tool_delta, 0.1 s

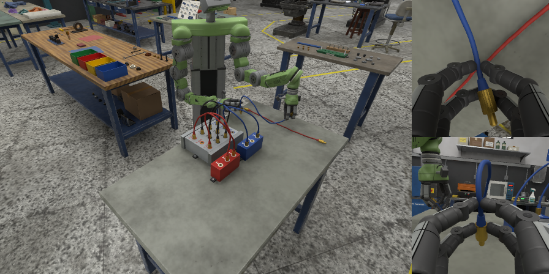R 200 734 1281, 66 -27 -70, -74 -10 -66, 1, tips 18 -9 147, 18 8 146, -18 14 146, -18 -12 145. L 487 771 1201, 4 99 -16, 7 16 98, 3, tips 19 7 147, 18 -12 147, -18 -2 141, -18 7 143. Base. Camera 852, 0 60 80, 100 1 0

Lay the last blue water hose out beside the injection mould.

R501509504503484500499t500547461i500446441m500445446r500553448 L481501500497499499497t500474486i500536479m500517491r500478487 B500500500
